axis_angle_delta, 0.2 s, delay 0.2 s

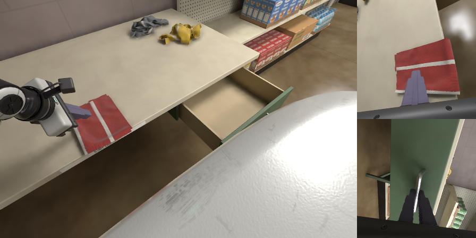R 240 -593 738, 94 -18 -30, 30 0 95, 11. L 577 -30 904, 41 -37 -83, -90 -1 -44, 0. Base. Head -38 52. Camera 131 -48 1318, 48 -38 -79, -61 -79 0

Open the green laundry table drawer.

right position: -2.2 0.1 0.2; rotation: 0.80 0.27 -0.54 0.7; gripper: 0.0
left position: -0.1 0.1 0.1; rotation: -0.66 -0.74 0.15 0.1; gripper: 0.0
base: 0.0 0.0 0.0
